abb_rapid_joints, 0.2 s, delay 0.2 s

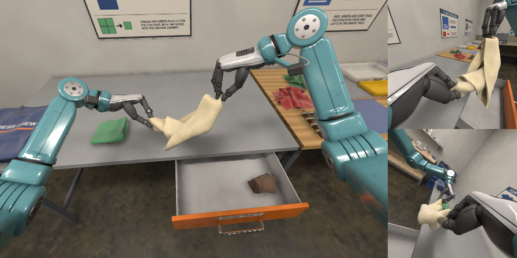R joints 62 26 -22 93 82 -92 -23, 515 -120 1145, 3 26 -96, 33 91 26, 0, tips 21 34 124, 22 50 126, 5 44 124. L joints 53 21 -24 73 83 -80 -4, 546 93 1029, -37 -56 -74, -78 63 -9, 0, tips 17 -37 125, 22 -50 126, 4 -44 124. Torso joints 349. Base. Head -6 46. Camera 134 -8 1407, 69 -7 -72, -10 -99 0
T_ROB_R: MoveAbsJ [62.3,25.7,-22.3,93.4,81.8,-91.6,-23.4], vmax, fine, tool0;
T_ROB_R: g_MoveTo 0.0;
T_ROB_R: Set_thumb [20.6,34.2,124.4];
T_ROB_R: Set_index [21.7,49.8,125.5];
T_ROB_R: Set_middle [4.8,43.9,123.6];
T_ROB_L: MoveAbsJ [53.0,20.8,-24.4,72.8,83.2,-79.7,-4.5], vmax, fine, tool0;
T_ROB_L: g_MoveTo 0.0;
T_ROB_L: Set_thumb [16.5,-37.2,125.0];
T_ROB_L: Set_index [21.7,-50.0,125.6];
T_ROB_L: Set_middle [3.8,-44.0,124.2];
Set_torso [349.4];
Set_base [0.0,0.0,0.0];
Set_head [-5.8,45.8];

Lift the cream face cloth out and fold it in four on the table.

T_ROB_R: MoveAbsJ [60.7,27.2,-21.3,94.0,80.9,-90.5,-21.6], vmax, fine, tool0;
T_ROB_R: Set_thumb [20.4,73.9,103.5];
T_ROB_R: Set_index [16.9,21.5,109.4];
T_ROB_R: Set_middle [4.9,34.8,117.2];
T_ROB_L: MoveAbsJ [52.3,23.6,-22.4,76.2,83.7,-79.9,-1.8], vmax, fine, tool0;
T_ROB_L: Set_thumb [20.7,-78.1,102.4];
T_ROB_L: Set_index [17.4,-22.6,110.7];
T_ROB_L: Set_middle [5.8,-32.9,116.6];
Set_head [-5.9,45.9];
